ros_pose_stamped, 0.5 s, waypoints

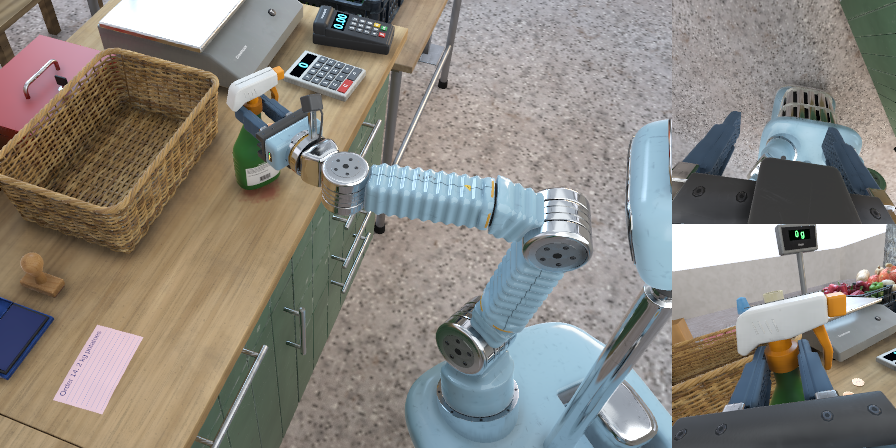R 352 -548 1066, 31 -95 0, -95 -31 0, 32. L 425 202 947, 0 0 -100, 0 -100 0, 94. Camera 593 281 1798, -28 -58 -77, -91 41 2
right_pose: {position: {x: 0.3520, y: -0.5478, z: 1.0656}, orientation: {x: 0.571, y: -0.417, z: 0.572, w: 0.417}}
right_gripper: {position: 0.0322}
left_pose: {position: {x: 0.4247, y: 0.2025, z: 0.9465}, orientation: {x: -1.000, y: 0.000, z: 0.001, w: 0.000}}
left_gripper: {position: 0.0940}

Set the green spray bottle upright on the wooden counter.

right_pose: {position: {x: 0.3522, y: -0.5475, z: 1.0643}, orientation: {x: 0.571, y: -0.417, z: 0.571, w: 0.417}}
right_gripper: {position: 0.0472}
left_pose: {position: {x: 0.4249, y: 0.2028, z: 0.9463}, orientation: {x: -1.000, y: 0.000, z: 0.000, w: 0.000}}
